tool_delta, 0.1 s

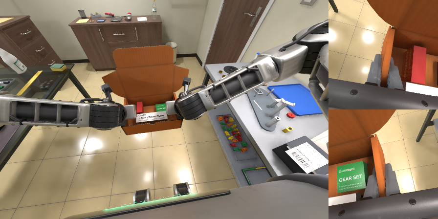R 53 385 322, -9 76 64, 99 0 14, 9. L -165 383 290, -9 76 64, 99 0 14, 9. Base. Head -8 52. Camera 492, 0 78 62, 100 0 0

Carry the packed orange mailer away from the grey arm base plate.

R500500499501500500491 L500499500500500500491 B444500500
